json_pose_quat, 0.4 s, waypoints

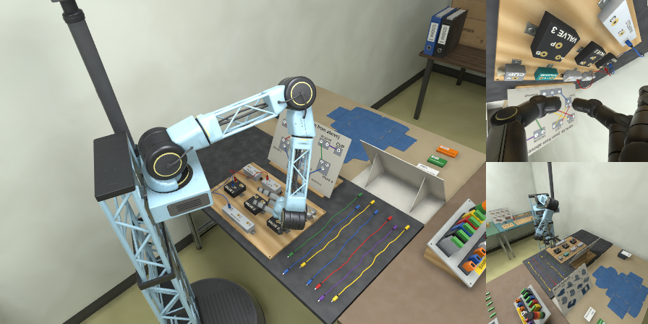R 491 53 173, 17 79 -59, -80 46 39, 17, tips 0 -22 158, 30 124 157, 0 19 160, -30 121 160. Camera 99 -960 1393, 17 74 -66, 94 -32 -11
{"arm": {"position": [0.491, 0.053, 0.173], "rotation": [0.269, -0.370, 0.811, 0.364], "gripper": 0.017, "thumb": [0.000, -0.022, 0.158], "index": [0.030, 0.124, 0.157], "middle": [0.000, 0.019, 0.160], "ring": [-0.030, 0.121, 0.160]}}

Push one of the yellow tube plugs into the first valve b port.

{"arm": {"position": [0.561, -0.007, 0.176], "rotation": [0.221, -0.128, 0.859, 0.444], "index": [0.030, 0.125, 0.158], "ring": [-0.030, 0.125, 0.156]}}
